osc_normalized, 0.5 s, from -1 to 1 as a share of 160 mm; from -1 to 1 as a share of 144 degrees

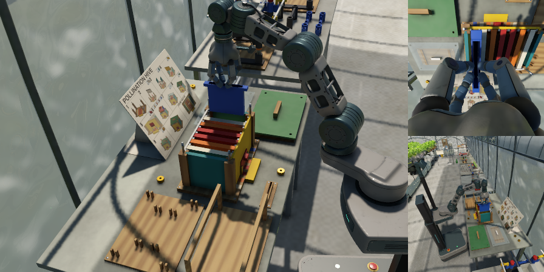R 554 -319 303, 0 0 -100, 87 50 0, 19, tips 0 -19 157, 19 0 158, 0 19 158, -19 0 158. Base. Camera 485 931 1061, 10 -77 -62, -99 -7 -7

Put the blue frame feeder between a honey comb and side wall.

[0.003, -0.032, -0.023, 0.000, 0.000, 0.000, 0.95, 0.000, 0.000, 0.000, 0.000, 0.000, 0.000, 0.000, 0.000, 0.000, 0.000, 0.000, 0.000, 0.000, 0.000, 0.000]
